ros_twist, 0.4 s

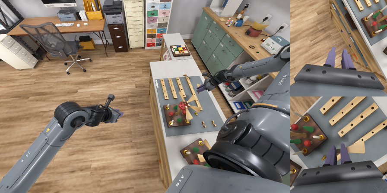R 230 -695 191, 32 18 -93, 41 -91 -4, 17. L 473 -81 306, 11 -45 -88, -97 -23 -1, 23. Base. Camera 209 -46 866, 37 -35 -86, -69 -72 0

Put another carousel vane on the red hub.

right_twist: {linear: {x: 0.009, y: 0.074, z: 0.172}, angular: {x: 0.19, y: -0.09, z: 0.66}}
right_gripper: {position: 0.000}
left_twist: {linear: {x: 0.000, y: 0.000, z: 0.000}, angular: {x: 0.00, y: 0.00, z: 0.00}}
left_gripper: {position: 0.023}
cmd_vel: {linear: {x: 0.000, y: 0.000}, angular: {z: 0.000}}
